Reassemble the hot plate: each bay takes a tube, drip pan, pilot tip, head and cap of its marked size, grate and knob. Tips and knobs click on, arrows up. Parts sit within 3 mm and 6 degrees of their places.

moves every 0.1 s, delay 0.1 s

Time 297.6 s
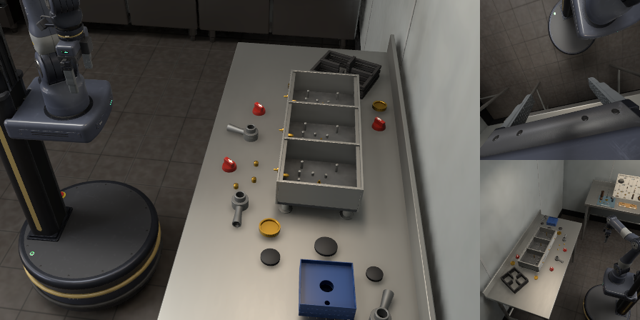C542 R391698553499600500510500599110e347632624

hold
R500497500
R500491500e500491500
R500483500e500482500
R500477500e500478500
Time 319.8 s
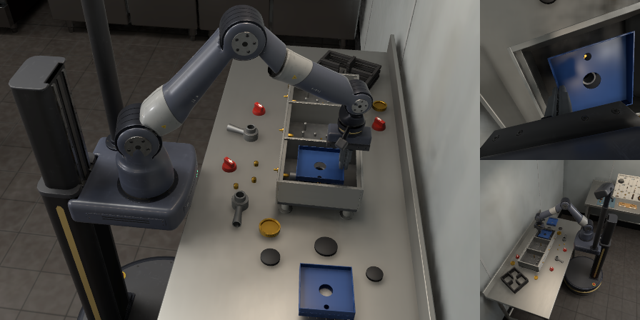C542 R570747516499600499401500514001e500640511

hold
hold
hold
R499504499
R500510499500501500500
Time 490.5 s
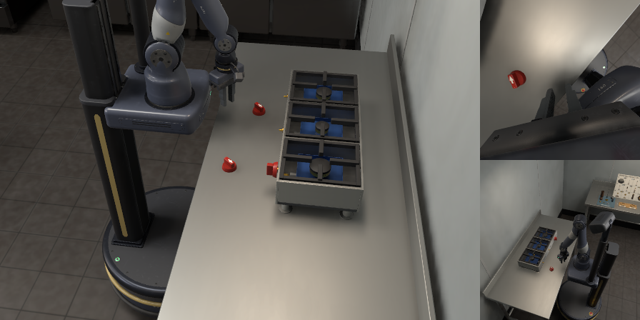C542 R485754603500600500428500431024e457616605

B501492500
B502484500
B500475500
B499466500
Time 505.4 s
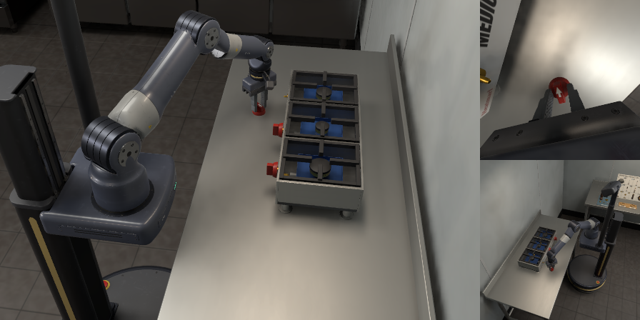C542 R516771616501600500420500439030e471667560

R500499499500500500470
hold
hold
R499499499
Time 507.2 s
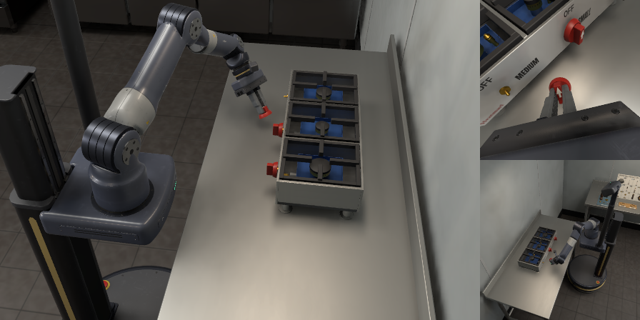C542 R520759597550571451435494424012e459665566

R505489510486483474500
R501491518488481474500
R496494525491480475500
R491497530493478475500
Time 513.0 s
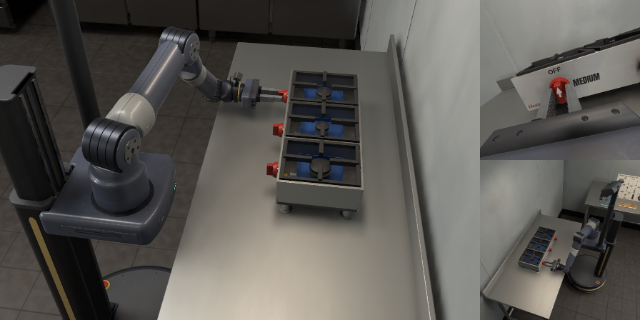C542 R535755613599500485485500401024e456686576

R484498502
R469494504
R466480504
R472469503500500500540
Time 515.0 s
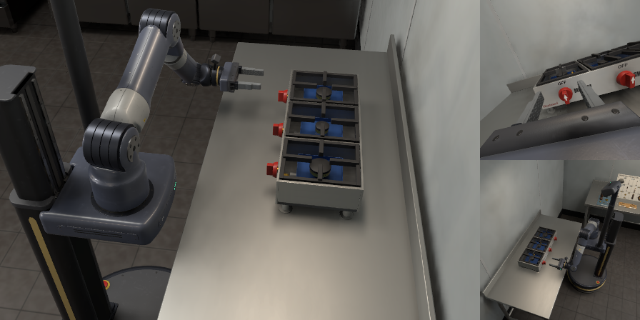C542 R518740615599500485485499401070e445672575

done
